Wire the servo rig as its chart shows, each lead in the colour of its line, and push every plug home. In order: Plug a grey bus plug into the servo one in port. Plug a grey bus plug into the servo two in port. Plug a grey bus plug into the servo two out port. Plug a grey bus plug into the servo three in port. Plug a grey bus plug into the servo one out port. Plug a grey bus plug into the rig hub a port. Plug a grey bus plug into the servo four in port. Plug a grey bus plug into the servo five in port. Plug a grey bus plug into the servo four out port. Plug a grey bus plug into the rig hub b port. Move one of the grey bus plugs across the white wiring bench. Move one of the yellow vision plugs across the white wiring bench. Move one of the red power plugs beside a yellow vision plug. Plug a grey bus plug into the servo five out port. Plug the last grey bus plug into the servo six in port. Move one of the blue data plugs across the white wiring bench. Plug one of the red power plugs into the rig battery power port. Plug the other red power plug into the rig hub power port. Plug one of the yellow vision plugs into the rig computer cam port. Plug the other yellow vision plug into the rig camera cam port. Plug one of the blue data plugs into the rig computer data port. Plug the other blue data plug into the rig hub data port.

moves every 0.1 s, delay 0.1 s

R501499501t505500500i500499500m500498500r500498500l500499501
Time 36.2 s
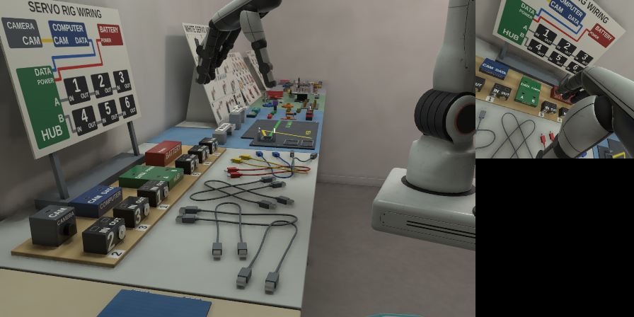C516 R499520475500600500411500545136t521485675i530648677m506649678r482650673l460647646e629454499

Rt507502500i501503499m500488501r500489502l498492505
Rt504516503i501488503m499488501r498488503l497490505
Rt499528505i504488503m498490501r495487502l497489505
Rt498527504i504488503m498488500r495487502l497489504
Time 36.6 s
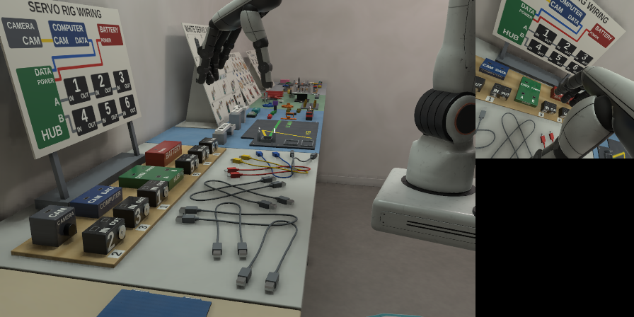C516 R499520476500600500411500545125t527494677i531642679m505638679r481639675l458638650e629454499

Rt501526502i503488502m501488500r496487501l498489504
Rt503526500i500488502m502488500r499488501l498489503
Rt503521499i499488501m502488499r500488500l498489503
Rt502514499i499488501m501488499r501488500l499489502
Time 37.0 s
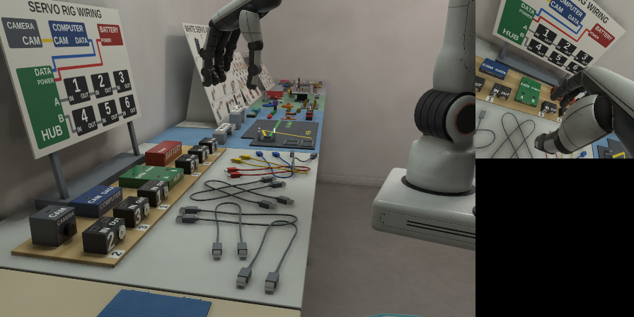C516 R499520476500600500411500545075t527529680i534626682m506624679r476623676l455624655e629454499

Rt501508498i499488500m500488498r501488499l499489502
Rt501506499i499489500m500488498r502488499l499489501
Rt501505499i499489500m500489498r502488498l500489501
Rt501505499i499492500m500489497r502488498l501489501
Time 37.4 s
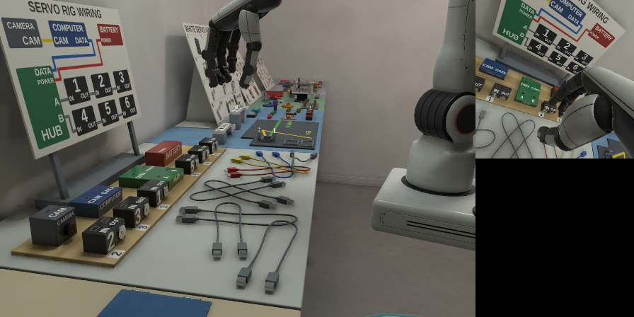C516 R499520476500600500411500545048t529541679i533612682m506608677r478607675l453609658e629454499

Ri499492500m500489497r502489498l503490500
Ri499491500m500489496r501489497l504490500
Ri500492500m501489496r501489497l504490499
R502499502i500491499m501490495r501489496l504490499
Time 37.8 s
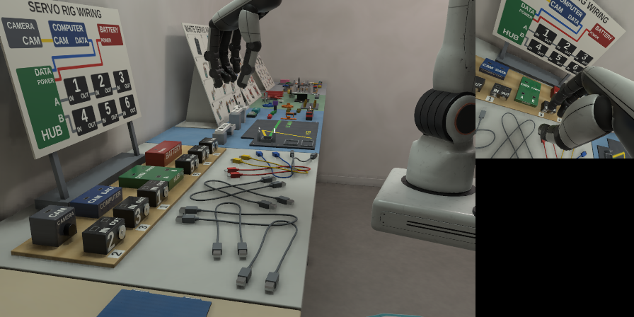C516 R499520476500600500411500545030t530545678i532600682m506593672r480592672l456596658e629454499

Ri499490498m500490495r502489496l504491498
R501499501i499490499m500490495r502490496l504491498
Ri499492499m500490495r502490495l504491498
Ri499492498m500491494r501490495l503491497
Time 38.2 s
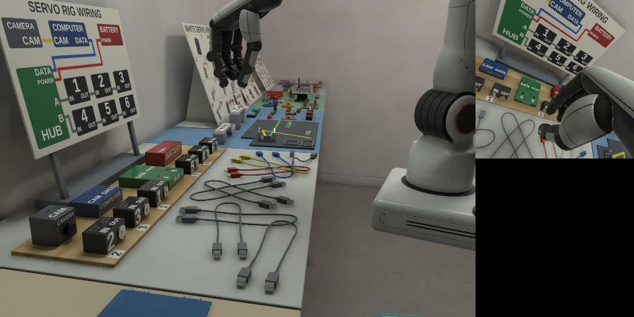C516 R499520476500600500411500545016t530545678i531587681m507579665r483577666l462582655e630454499

R501499501i499490498m500491494r501490495l503491497
R501495501i499492498m500491493r501490494l504491497e500496500
R501489501m501492493r501491494l504491496e500490500
R501483501m501492493r501491494l504492496e500483500
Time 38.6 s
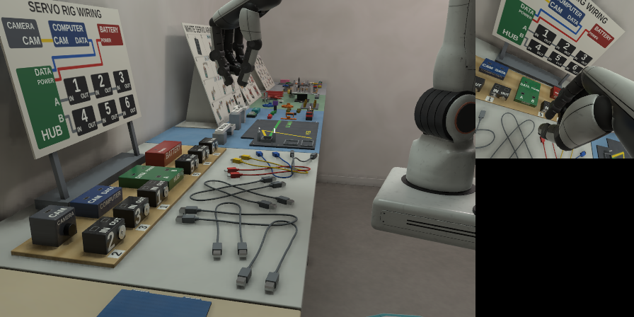C516 R499518476500600500411500545005t530545678i529577678m507567656r484564659l467570651e630452499

R501478501m500492493r501491493l503492496e500480500
R501473501m500493493r502492493l504492495e500479500
R501475501m500493492r501492493l504492495e500480500
R501478501m500493492r501492493l504492495e500480500
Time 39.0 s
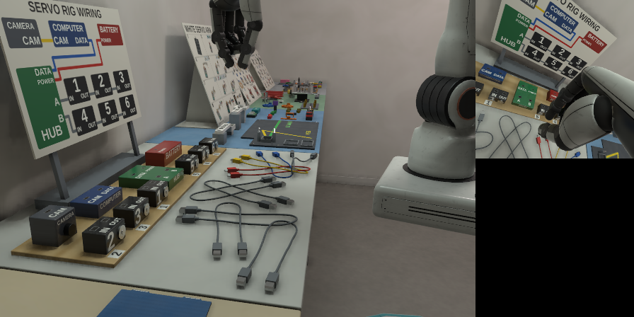C516 R500507476500600500411500545000t530545678i529577678m507558647r486553650l470560645e630443499

R501480501m500494492r501493492l504493494e500480500
R500479501m500494492r501493492l504493494e500480500
R500479501m500494492r501493492l504493494e500480500
R501480501m500495492r501494492l505494494e500480500
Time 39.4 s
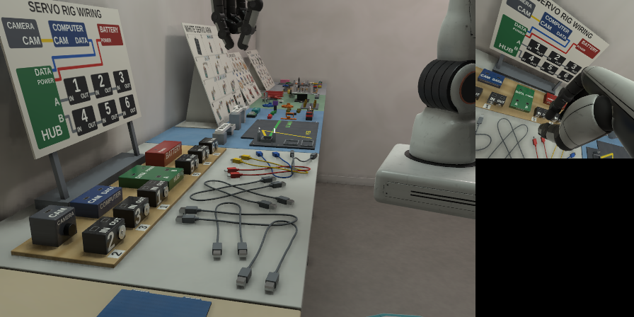C516 R499500476500600500411500545000t530545678i529577678m507550638r487544641l472552639e630437499

R501480501m500495491r501494492l505494493e500480500
R501479501m500495491r501494491l505495494e500480500
R501480501m501496491r501495491l505496494e500480500
R501479501m501496492r500495492l504498495e500479500
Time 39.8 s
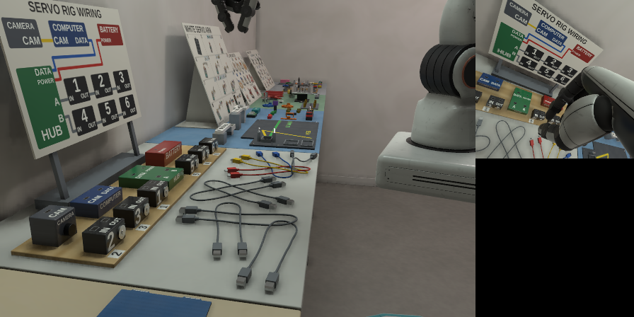C516 R499490476500600500411500545000t530545677i529577678m508543625r489536630l474543631e630426499

R501481501m500498493r500497493l504499496e500479500
R501485501m500499495r500498494l504499496e500479500
R501491501m500501496l504500496e500486500
Rm500501497r500500496l504500497
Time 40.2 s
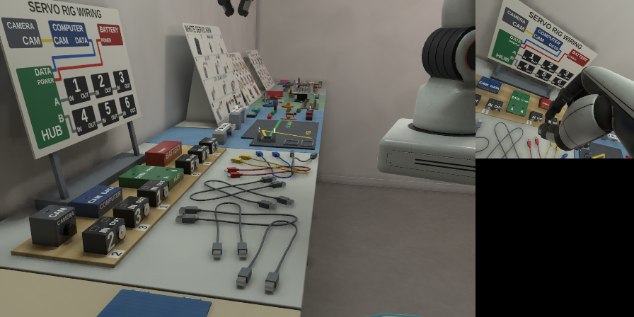C516 R499484476500600500411500545000t530545678i529577678m508541618r489533623l474540626e630419499

Rm500501497r500500496l504500497
Rm500501497l504500496
Rm500501497r499500496
Rm500501497l504500496
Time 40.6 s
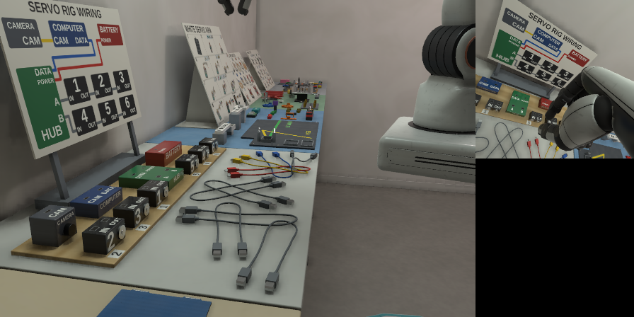C516 R499484476500600500411500545000t530545678i529577678m508543613r489533618l474540621e630417499

Rm500502497r499501497l504500496 B499502501
Rm500502497r500501497l504500496 B496510506
Rm500502497r500501497l504500496 B492521513
Rm500502497r499501497l504500496 B487532520
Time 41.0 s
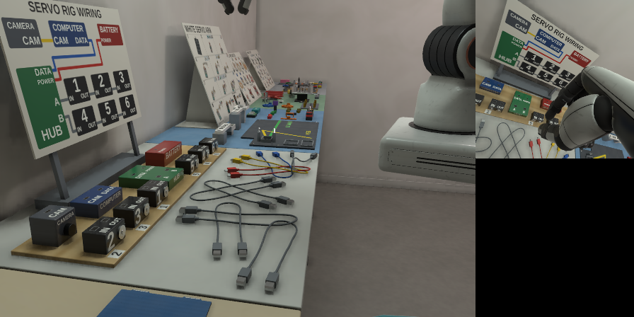C516 R499483469500600499410500543000t530545678i529577678m508545609r489534614l474539617e629417494

Rm500502497r499501497l504500496 B483542526
Rm500502497r499501497l504500496 B479550531
Rm500502497r499502497l504500496 B477555534
Rm500502497l504500496 B475558536
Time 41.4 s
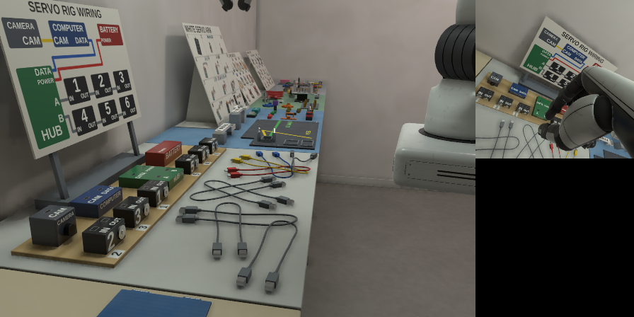C516 R500484434500600500406500535000t530545678i529577678m508548605r489535609l474539613e627417471

Rm500502497r499502498l504500496 B475559536
Rm500502497r499502497l504500496 B477555534
R501499502m500502497l504500496 B479551532
Rm500502497r499502497l504500496 B481546529
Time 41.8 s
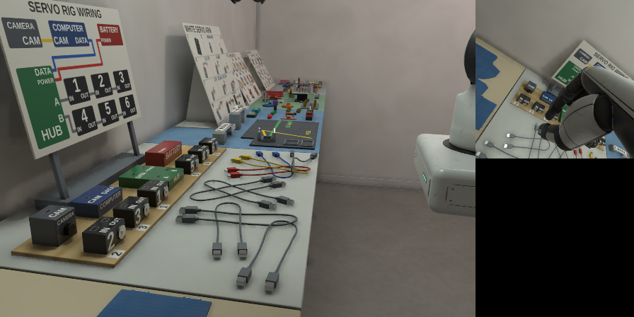C516 R506484393500600500403500525000t530545678i529577678m508551601r489537605l474539610e628417443

Rm500502497r499502497l503500496 B485537523
Rl503501496 B489526516
Rr499502497l503501496 B494514509
Rl503501496
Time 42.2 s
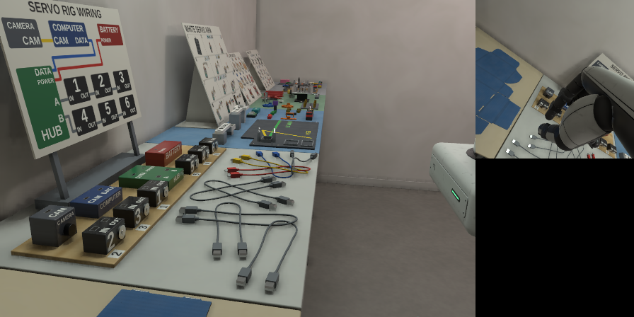C516 R511483372500600501402500520000t530545678i529577678m508553598r488539601l474539606e630417430

Rr499502498l503501496
Rr499502498l503501496
Rr499502498l503501496
Rr499502498l503501496
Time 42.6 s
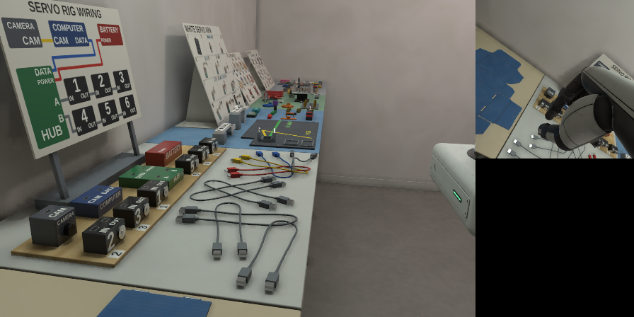C516 R510484373500600500402500520000t530545678i529577678m508553598r488541597l474540601e630417429

Rr499502498l503501496
Rr499502498l503501496
Rr499502498l503501496
Rr499502498l502501496
Rr499502498
R497503502501499501500r499502498l502501497
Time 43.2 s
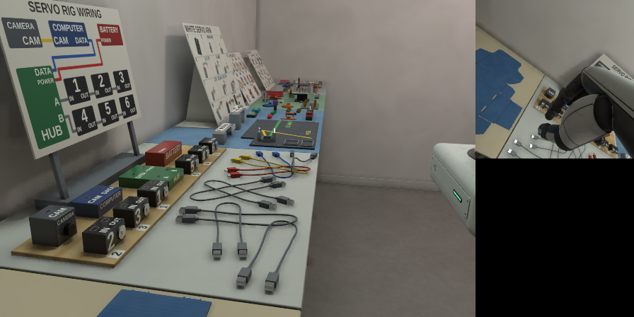C516 R510484372500600500402500520000t530545678i529577678m508553598r487545592l473542596e630417429

R488510502504496503500r500502498l502501497
R483517504507493505500r500502498l502501497
R484522507509491506500r499502498l502502497
R487525511509490507500r499502498l502502497
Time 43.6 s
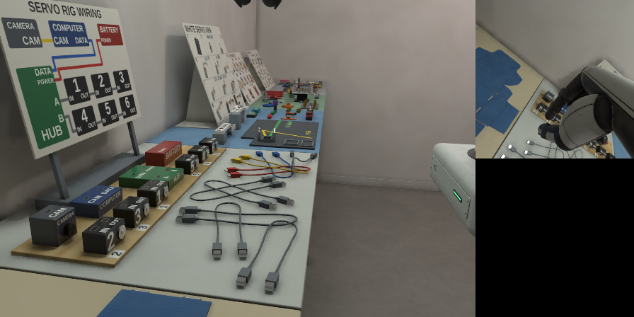C516 R505489374495600508401494512000t530545678i529577678m508553598r487547589l473543593e627417428

R489529514510488507500r499503498l502502497
R490531517511487507500l502501497
R492534519511486506500r499503498l501501497
R495536521510485505500l501501497
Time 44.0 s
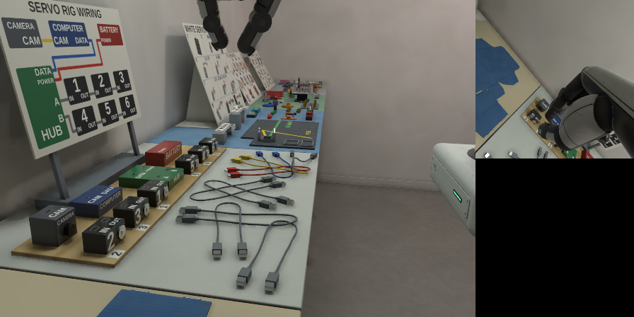C516 R499502380483596522402485492000t530545678i529577678m508553598r487550586l473545590e627417427

R497538524509484504500l501502497
R500539527508483502500l501502497
R505541529507483500500
R511541530506484499500l501502497
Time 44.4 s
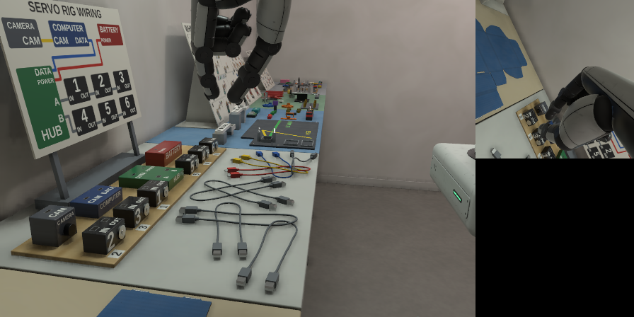C516 R497519391474592530407484466000t530545678i529577678m508553598r486552585l472546586e627417428

R517542530505484497500
R518536527503486496500l501502497
R516529523501489496500l501502498
R510527520500491495500l501502498
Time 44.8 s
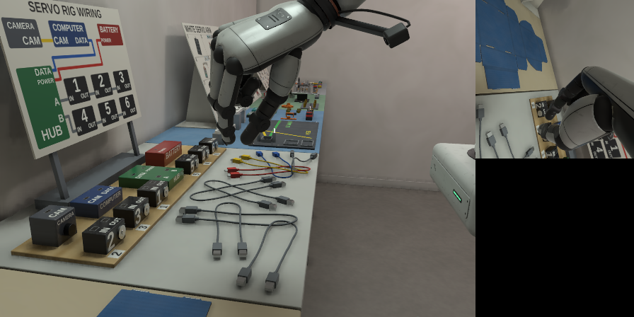C516 R503536403471591530417492445000t530545678i529577678m508553598r486552585l471548583e627417428

R503533522500490493500l501502498
R498532520499488493500l501502498
R498520512498486494500l500502498
R500502501498484497500l500502498
